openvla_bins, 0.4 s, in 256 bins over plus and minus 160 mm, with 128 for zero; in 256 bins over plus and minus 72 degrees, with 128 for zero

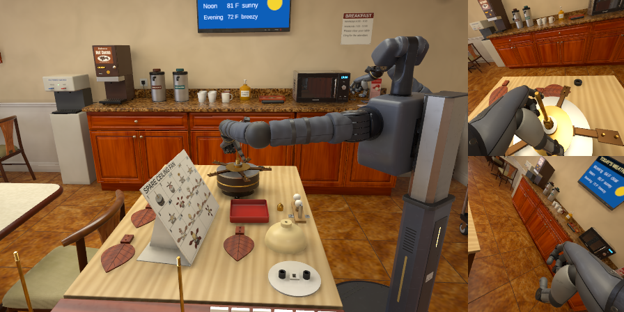R 677 -330 1786, -8 89 45, -53 -42 74, 16, tips 18 25 107, 17 69 108, 7 44 74, -10 40 66, -22 39 60. L 21 -5 1567, 41 79 46, 40 29 -87, 71, tips 16 11 123, 15 -106 123, 6 -44 75, -10 -40 66, -21 -39 59. Base. Camera 1437, -1 -95 -32

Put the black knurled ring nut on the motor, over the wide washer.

128 128 128 128 128 128 44 128 128 128 128 128 128 128 128 128 128 128 128 128 128 128 110 124 127 127 132 129 150 128 118 129 128 138 130 128 128 128 128 128 128 128 128 128 128 128 128
